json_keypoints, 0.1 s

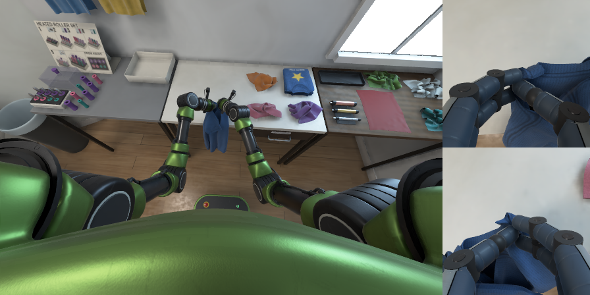R 684 5 902, 68 0 -74, -30 -91 -27, 0, tips 0 -6 145, 12 4 147, -12 5 145. L 684 107 900, 67 0 -74, -16 -98 -14, 0, tips 0 4 143, 12 -3 146, -12 -4 146. Base. Head 3 66. Camera 93 3 1600, 41 2 -91, 5 -100 0
{"right": {"points": [603.0, 5.3, 990.0, 687.3, 13.9, 904.4, 681.2, -4.4, 898.9], "thumb": [0.0, -6.0, 145.1], "index": [11.5, 4.4, 147.3], "middle": [-11.5, 5.3, 145.2]}, "left": {"points": [602.8, 107.1, 988.2, 682.1, 97.0, 898.2, 685.3, 116.5, 901.0], "thumb": [0.0, 4.4, 143.4], "index": [11.5, -2.8, 146.0], "middle": [-11.5, -4.1, 145.6]}, "base": [0.0, 0.0, 0.000], "head": [0.049, 1.151]}

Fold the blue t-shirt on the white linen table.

{"right": {"points": [630.9, 4.9, 988.8, 716.5, 13.5, 904.6, 710.6, -4.7, 899.0], "thumb": [0.0, 18.6, 130.3], "index": [11.5, -17.6, 135.4], "middle": [-11.5, -11.3, 136.7]}, "left": {"points": [630.7, 106.7, 988.0, 711.4, 96.5, 899.2, 714.7, 116.3, 902.2], "thumb": [0.0, -15.7, 130.8], "index": [11.5, 16.8, 135.5], "middle": [-11.5, 13.6, 136.0]}}
